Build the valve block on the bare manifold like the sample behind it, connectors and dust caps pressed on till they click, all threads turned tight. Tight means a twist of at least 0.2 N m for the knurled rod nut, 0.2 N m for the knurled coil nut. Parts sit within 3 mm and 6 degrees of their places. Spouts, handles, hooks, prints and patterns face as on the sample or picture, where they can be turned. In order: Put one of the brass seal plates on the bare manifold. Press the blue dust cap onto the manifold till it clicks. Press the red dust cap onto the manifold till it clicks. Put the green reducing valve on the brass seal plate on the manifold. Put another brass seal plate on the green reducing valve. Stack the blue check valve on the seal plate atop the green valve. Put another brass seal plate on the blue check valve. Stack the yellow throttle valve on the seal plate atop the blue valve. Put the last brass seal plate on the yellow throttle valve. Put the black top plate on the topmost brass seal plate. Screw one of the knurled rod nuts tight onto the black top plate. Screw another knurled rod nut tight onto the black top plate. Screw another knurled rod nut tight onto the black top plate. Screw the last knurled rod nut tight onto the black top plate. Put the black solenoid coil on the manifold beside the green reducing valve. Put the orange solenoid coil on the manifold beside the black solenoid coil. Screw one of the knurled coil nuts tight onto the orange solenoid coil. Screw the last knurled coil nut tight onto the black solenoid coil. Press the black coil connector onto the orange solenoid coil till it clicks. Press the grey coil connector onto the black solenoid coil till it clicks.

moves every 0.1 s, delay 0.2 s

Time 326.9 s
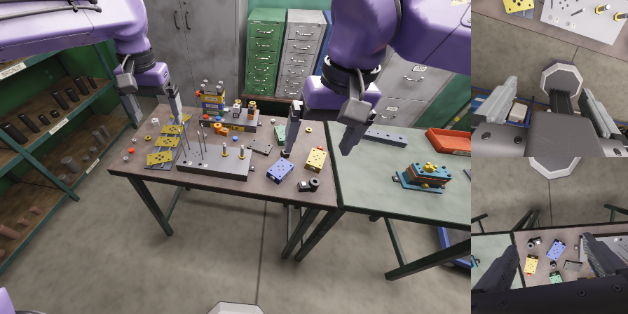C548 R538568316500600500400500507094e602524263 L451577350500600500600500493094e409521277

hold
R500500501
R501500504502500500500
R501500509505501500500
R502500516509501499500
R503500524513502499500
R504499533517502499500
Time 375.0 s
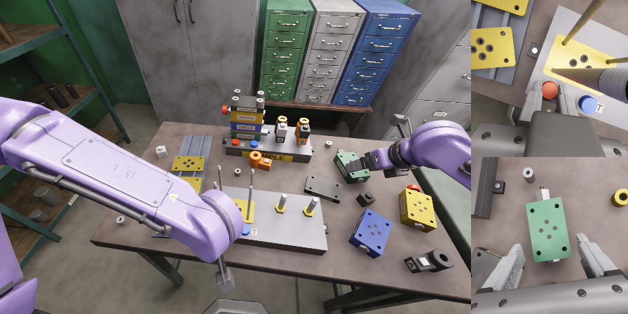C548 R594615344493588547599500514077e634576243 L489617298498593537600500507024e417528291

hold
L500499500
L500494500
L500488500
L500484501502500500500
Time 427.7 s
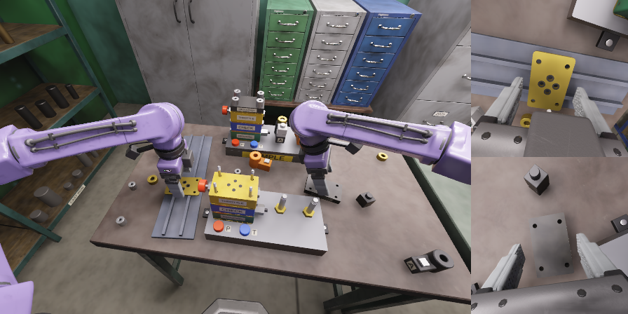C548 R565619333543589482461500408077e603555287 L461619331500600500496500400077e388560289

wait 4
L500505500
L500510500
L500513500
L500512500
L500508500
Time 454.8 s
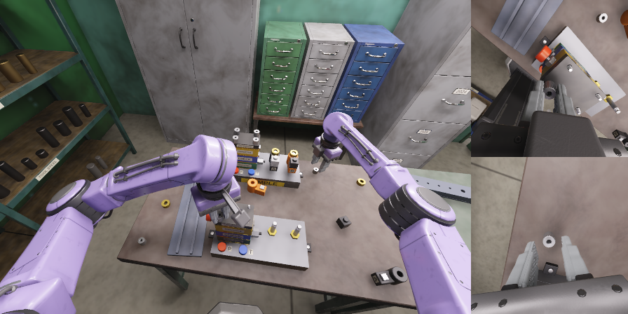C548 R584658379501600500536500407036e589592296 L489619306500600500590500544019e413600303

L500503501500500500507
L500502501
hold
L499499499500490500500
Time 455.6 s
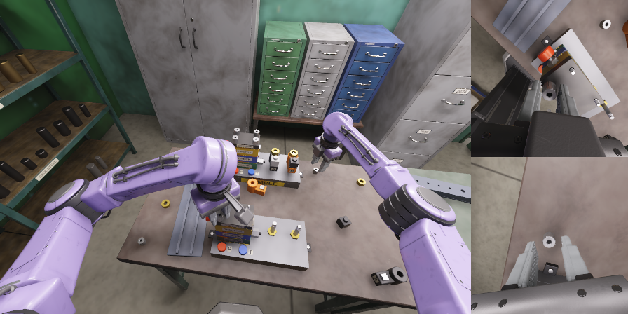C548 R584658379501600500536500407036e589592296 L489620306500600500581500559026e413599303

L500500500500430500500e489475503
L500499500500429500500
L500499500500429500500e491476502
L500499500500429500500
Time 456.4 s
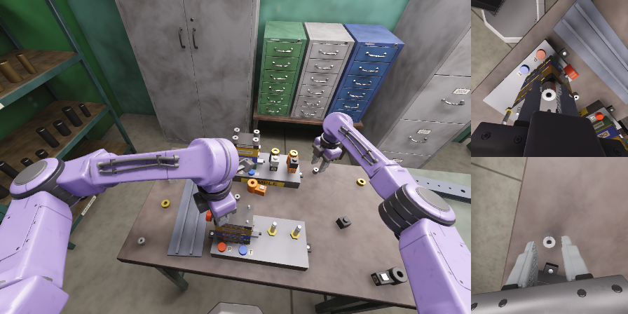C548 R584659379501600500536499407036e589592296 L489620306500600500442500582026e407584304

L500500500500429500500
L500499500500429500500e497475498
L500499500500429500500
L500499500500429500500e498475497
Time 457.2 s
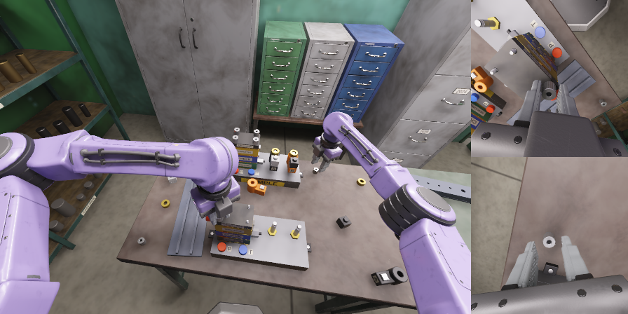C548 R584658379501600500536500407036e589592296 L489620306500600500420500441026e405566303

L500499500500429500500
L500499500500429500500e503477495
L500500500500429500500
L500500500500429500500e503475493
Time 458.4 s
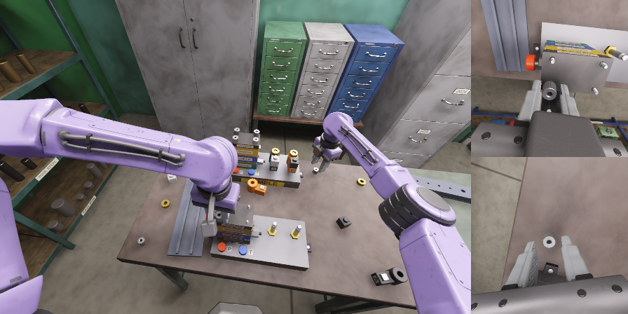C548 R584658379501600500536499407036e589592296 L489620306500600500599500488026e409540296

L500499501500429500500e513472484
L500499500500429500500e520465478
L500500499500430500500e533453466
L500500499500430500500e550443451
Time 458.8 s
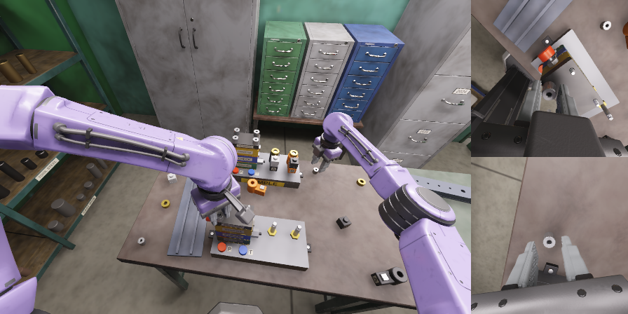C548 R584658379501600500536499407036e589592296 L489620306500600500578500562026e414531292

L500499500500429500500e564443441
L500498501501429500500e571453436
L499498502501429500500e576466434
L499499503501439500500e569480442
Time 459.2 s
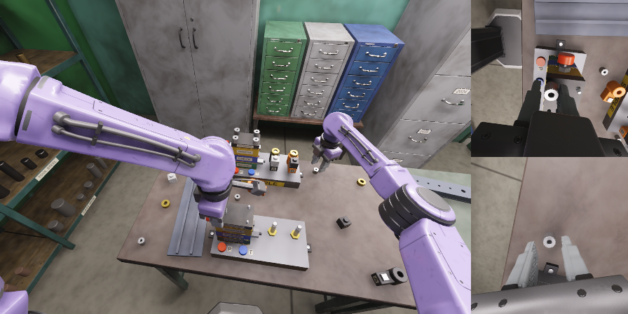C548 R584658379501600500536499407036e589592296 L489620305500600499511501599026e427515279

L499499503501460500500
L500499503501480499500
hold
L500500501500498500474
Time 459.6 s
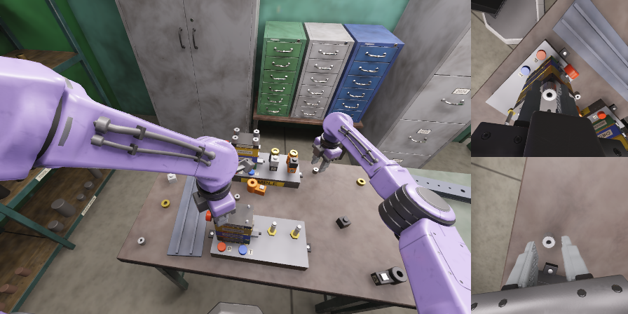C548 R584658379501600500536500407036e589592296 L489619306500600500451500587026e449506261

L500500500
hold
hold
hold
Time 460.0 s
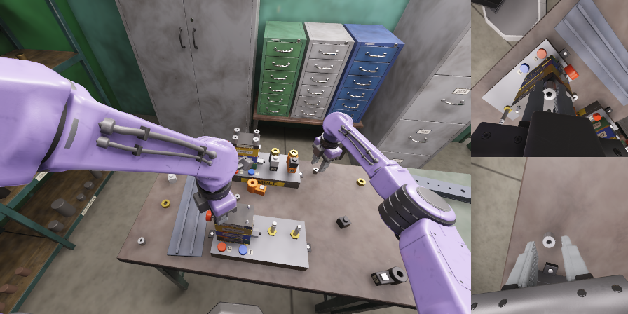C548 R584658379501600500536500407036e589592296 L489619306500600500447500585019e451506259

hold
L499500500500523500500
L499500500500545500500
L499500500500562500500
L499500500500568500500e467507526
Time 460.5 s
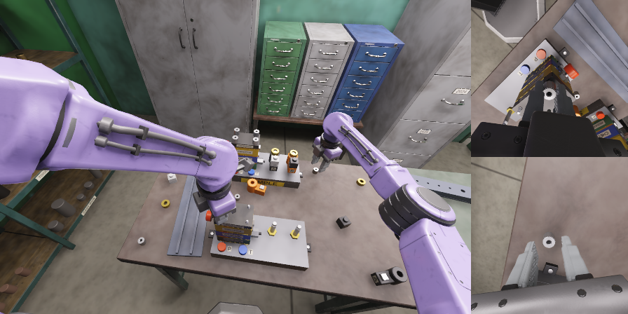C548 R584658379501600500536500407036e589592296 L489619306500600500457500590019e450506260

L499500500500570500500
L499500500500571500500
L499500500500571500500e465515530
L499500500500570500500
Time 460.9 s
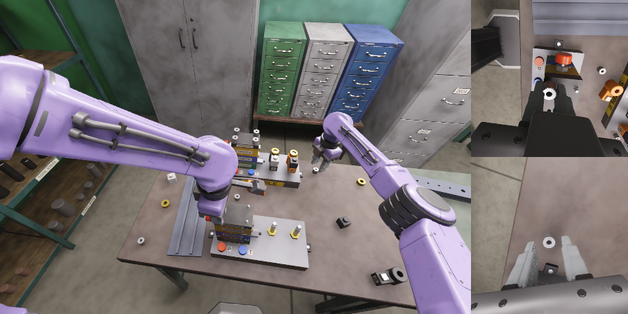C548 R584658379501600500536500407036e589592296 L489619306500600500531500595019e441508267

L499500500500570499500
L499500500499570499500e466524530
L500500500499570500500
L500500500500571500500e470529528
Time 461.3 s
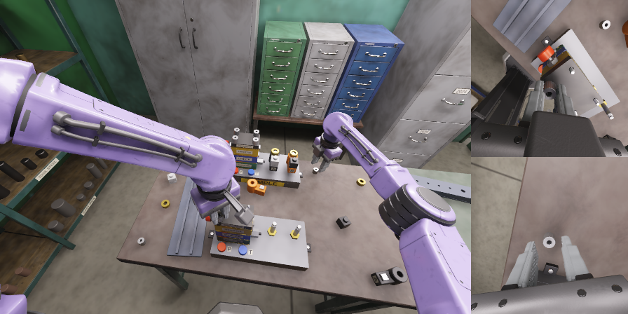C548 R584658379501600500536500407036e589592296 L489620306500600500590500544019e430512276

L500500500500571500500
L500500500500571500500
L500500500500570500500e477530522
L500500500500570500500
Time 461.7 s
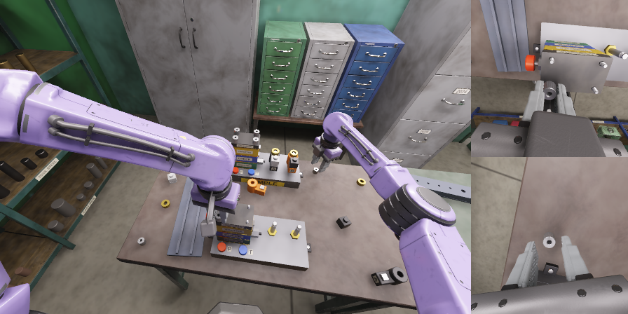C548 R584658379501600500536499407036e589592296 L489619305500600500594500467019e421521284

L500500500500570500500e481532520
L500500500500570500500
L500500500500571500500
L500500500500571500500e487530515
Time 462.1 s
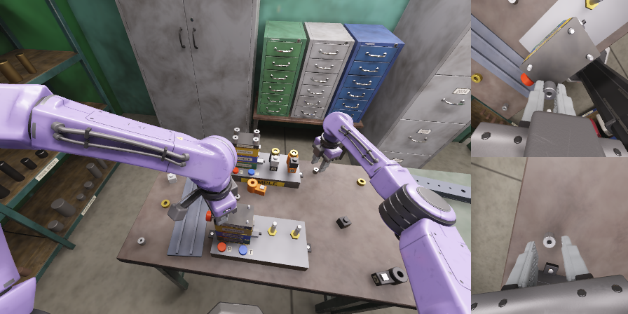C548 R584658379501600500536500407036e589592296 L489619305500600500543500410019e414530291

L500500500500571500500
L500500500500571500500
L500500500500571500500e491529511
L500500500500571500500
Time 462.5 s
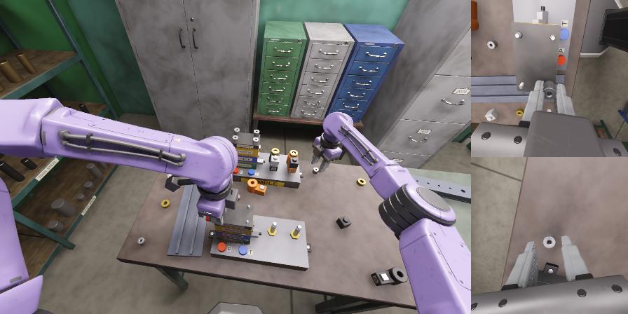C548 R584658379501600500536500407036e589592296 L489620306500600500465500406019e409540296

L500500500500570500500
L500500500500570500500e494529509
L500500500500570500500
L500500500500571500500
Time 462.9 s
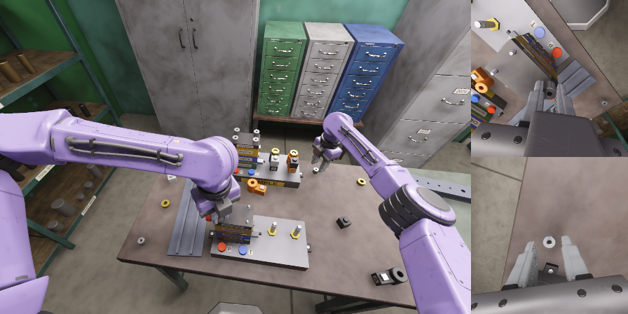C548 R584658379501600500536499407036e589592296 L489620306500600500409500459019e407549299

L500500500500571500500e497526506
L499500500500571500500
L499500500500571500500e498527505
L499500500500571500500
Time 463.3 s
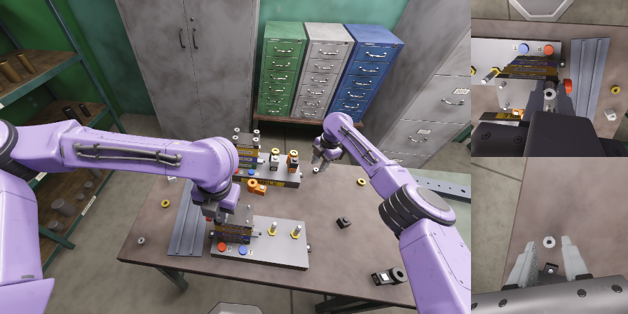C548 R584658379501600500536500407036e589592296 L489620306500600500407500536019e406557302

L499500500500571500500e499526504
L499500500500571500500
L499500500500571500500e501527503
L499500500500571500500
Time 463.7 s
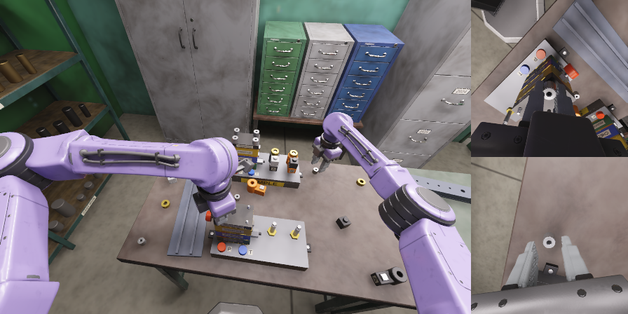C548 R584659379501600500536500407036e589592296 L489620306500600500460500592019e405566303

L499500500500571500500e502529502
L499500500500570500500e508541502
L499500499500568501500e516569500
L499500500500564500500
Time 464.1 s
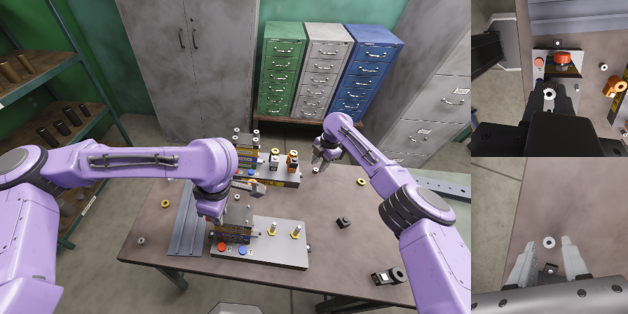C548 R584659379501600500536500407036e589592296 L489620306500600500538500593019e405574304

L500501500500549499500
L501501500500529498500
L501501500500513498500
hold
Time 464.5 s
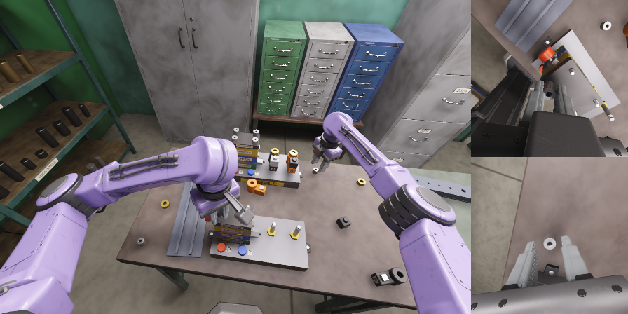C548 R584659379500600500536499407036e588592295 L488619305499600500587501550019e411595303

hold
hold
hold
L500501500500499500510
L500501500500499500507
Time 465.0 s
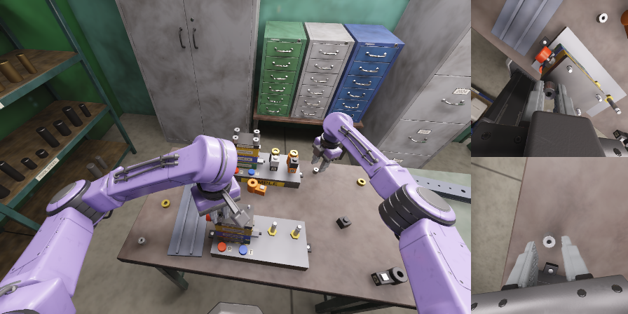C548 R584658379501600500536500407036e589592296 L489620306500600500590500543019e413600303

hold
L500500499
L500500499500493500500
L499500499500474500500
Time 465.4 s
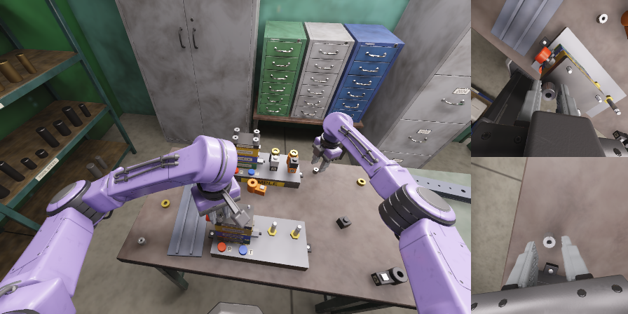C548 R584658379501600500536499407036e589592296 L489620306500600500590500544026e413600303

L499500499500453500500e494487502
L500500499500438500500
L500500499500432500500
L500499500500430500500e490476503
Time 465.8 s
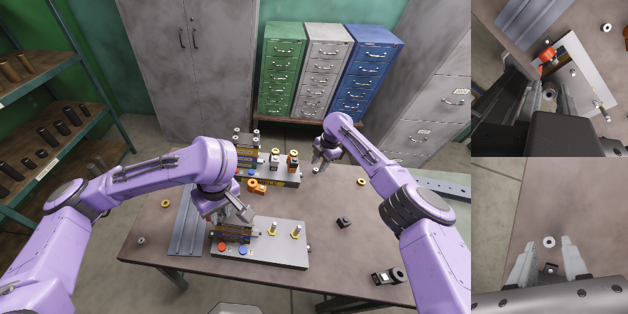C548 R584658379501600500536500407036e589592296 L489620306500600500578500563026e412598303

L500499500500430499500
L500499500500429499500
L500500500500429500500e493473502
L500500500500429500500
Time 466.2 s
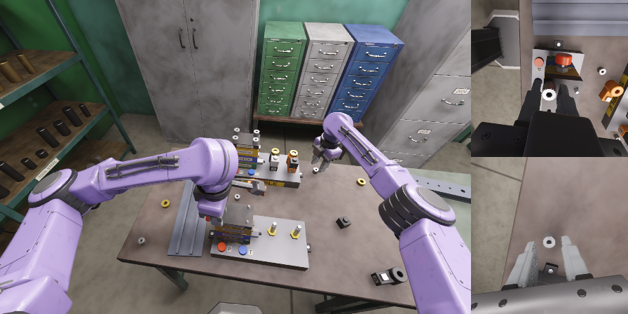C548 R584658379501600500536500407036e589592296 L489620306500600500512500599026e409591304

L500500500500429500500e493474500
L500499500500430500500
L500499500500430500500e495474500
L500500500500430500500
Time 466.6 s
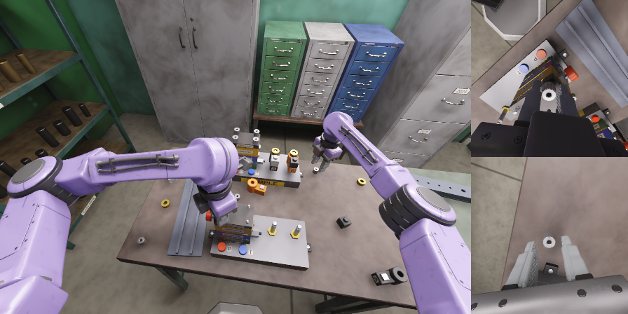C548 R584658379501600500536499407036e589592296 L489620306500600500437500578026e407581304

L500500500500429500500e496475498
L500499500500429500500
L500499500500429500500e498475497
L500499500500429500500
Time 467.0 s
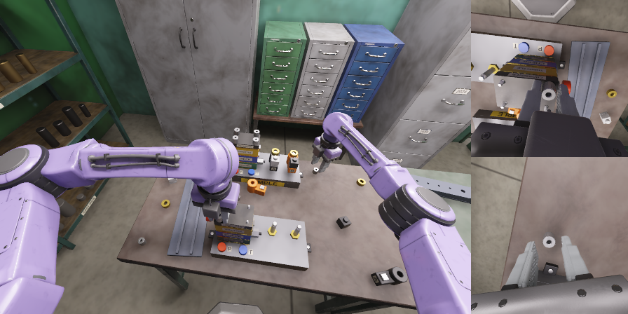C548 R584658379501600500536499407036e589592296 L489620306500600500401500510026e406573304

L500500500500429500500e499476496
L500500500500429500500e500477496
L500500500500429500500
L500499500500429500500e502476495
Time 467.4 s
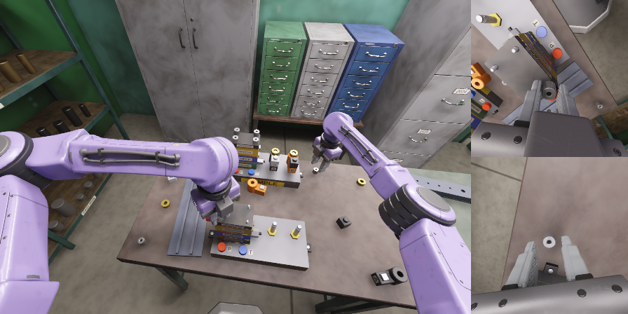C548 R584658379501600500536500407036e589592296 L489620306500600500423500436026e405564303

L500499500500429500500
L500500500500430500500e503476494
L500500500500430500500
L500500500500429500500e504476493
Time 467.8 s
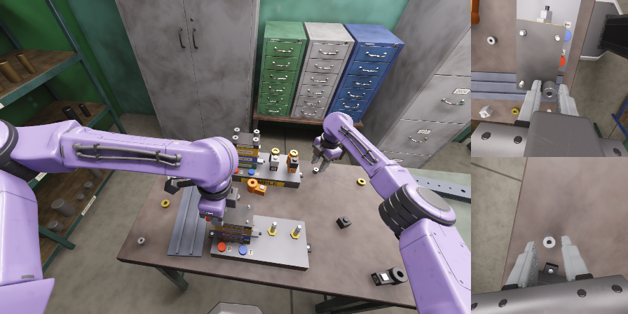C548 R584658379501600500536499407036e589592296 L489620306500600500492500400026e406556301

L500499500500429500500
L500499500500429500500e505475491
L500500500500429500500
L500500499500429500500e507473489
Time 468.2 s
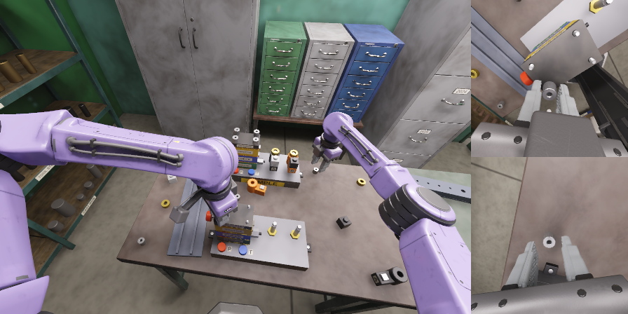C548 R584658379501600500536499407036e589592296 L489620306500600500565500424026e407548299

L500500500500429500500
L500499500500429500500e509473487
L500499500500430500500
L500500500500430500500e512473485
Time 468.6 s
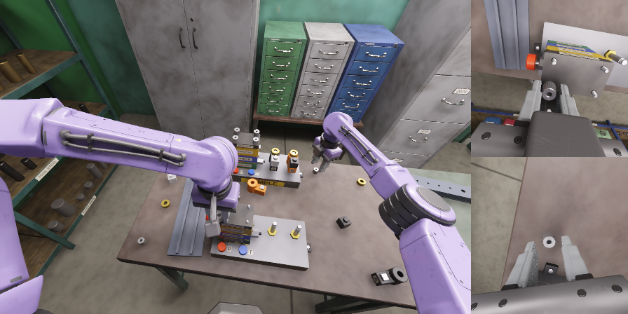C548 R584658379501600500536499407036e589592296 L489620306500600500600500494026e410539296

L500500499500430500500
L500500499500429500500e530455469
L500500499500429500500e547443454
L500499500500429500500e562441442
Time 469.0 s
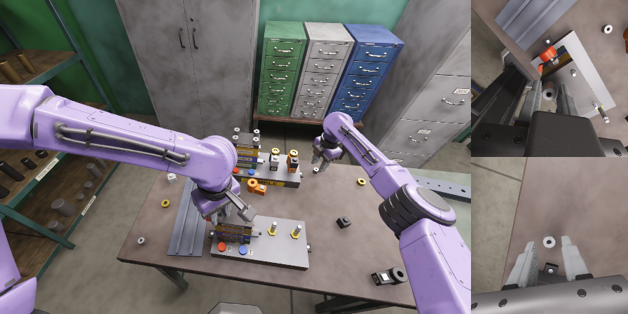C548 R584658379501600500536499407036e589592296 L489620306500600500575500567026e415530291

L500499501501429500500e570449436
L499498502501429500500e575463435
L499499503501436500500e573477439
L499499503501455500500
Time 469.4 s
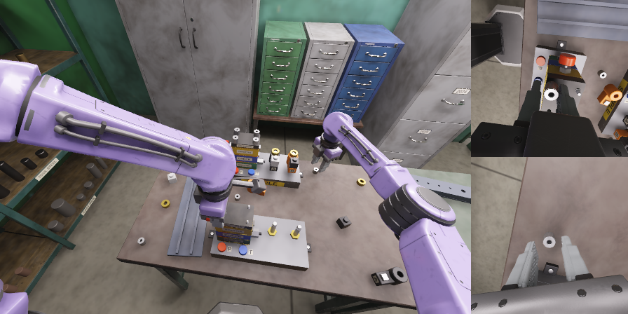C548 R584658379501600500536499407036e589592296 L489620305500600499505501600026e432512275

L500499503
hold
L499500501500498500474
hold
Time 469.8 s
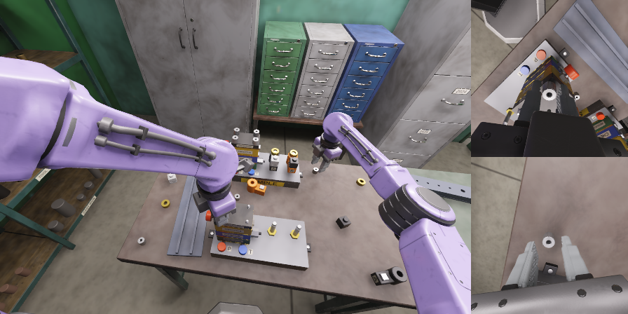C548 R584658379501600500536500407036e589592296 L489620306500600500449500586026e450506260

hold
L499500500
hold
hold
